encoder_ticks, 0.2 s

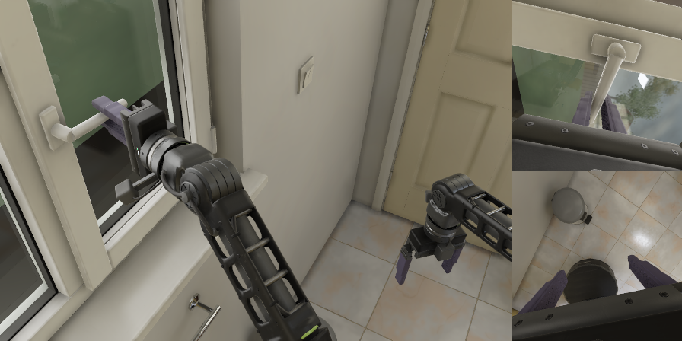R joints -18 25 -11 78 -15 81 10, 549 -198 1067, 0 0 -100, 0 -100 0, 110. L joints -44 28 -75 40 -6 35 103, 675 429 1559, 87 50 -4, 4 0 100, 18. Torso joints 538. Camera -35 369 2047, 71 -19 -68, -26 -96 0
1845,2329,1920,2935,1873,2968,2166,110,1547,2370,1191,2505,1984,2447,3222,18,538

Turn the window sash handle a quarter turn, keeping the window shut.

1845,2329,1920,2937,1873,2966,2166,110,1565,2388,1171,2484,2008,2411,3324,1,539
